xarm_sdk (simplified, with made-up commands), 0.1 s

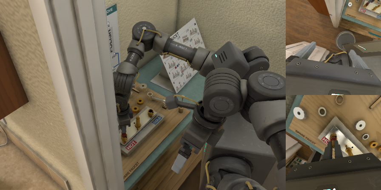R 484 -121 129, 0 0 -100, 48 -88 0, 9. L 196 244 554, 21 2 -98, -36 -93 -10, 110. Base. Camera 217 658 1129, 16 -70 -69, -98 -21 0
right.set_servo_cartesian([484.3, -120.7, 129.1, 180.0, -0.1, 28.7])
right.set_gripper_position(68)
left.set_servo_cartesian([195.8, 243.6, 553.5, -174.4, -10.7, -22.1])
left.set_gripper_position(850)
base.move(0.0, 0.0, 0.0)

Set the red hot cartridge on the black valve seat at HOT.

right.set_servo_cartesian([484.3, -120.7, 125.7, 180.0, -0.2, 28.7])
right.set_gripper_position(0)
left.set_servo_cartesian([195.7, 243.5, 553.5, -174.4, -10.7, -22.1])
